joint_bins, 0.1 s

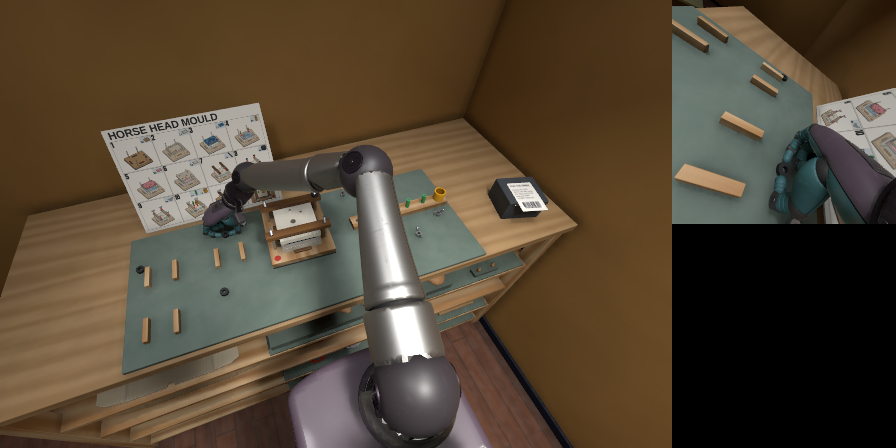R joints 10 77 52 64 -23 39 -61, 634 268 8, 0 0 -100, 16 99 0, 11, tips 17 25 107, 18 59 108, 6 44 74, -10 40 66, -22 39 59. Torso joints 713. Base. Camera 15 130 752, 59 -20 -78, -32 -95 0

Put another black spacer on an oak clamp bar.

128 128 128 128 128 128 128 15 128 128 128 128 128 128 128 128 127 128 128 127 129 128 127 128 128 128 128
